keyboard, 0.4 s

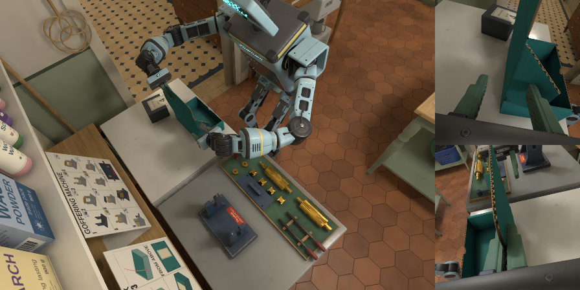R -304 877 815, 55 50 -67, -78 1 -63, 3. L -171 938 640, -55 49 67, 78 1 63, 52. Base. Camera 1108, -8 85 52, 100 9 0

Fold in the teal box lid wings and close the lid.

R> x3 L> a6 w40
